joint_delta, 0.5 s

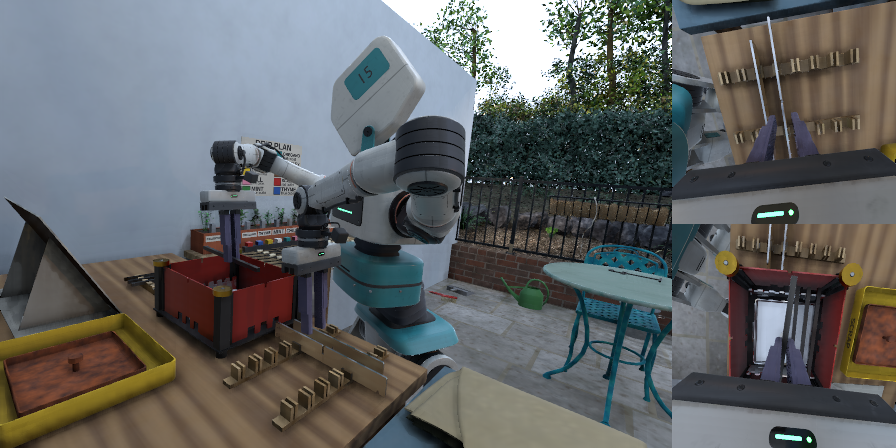R joints 114 20 -101 91 -62 82 -49, 437 -24 167, -6 12 -99, 90 45 0, 10. L joints 122 49 -119 138 -76 78 19, 288 207 78, -5 9 -99, 88 47 0, 28. Torso joints 289. Base. Camera 500 822 387, -37 -92 -14, -93 36 7

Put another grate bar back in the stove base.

R497486494502505487476490 L499500500500499499500500 B500500500
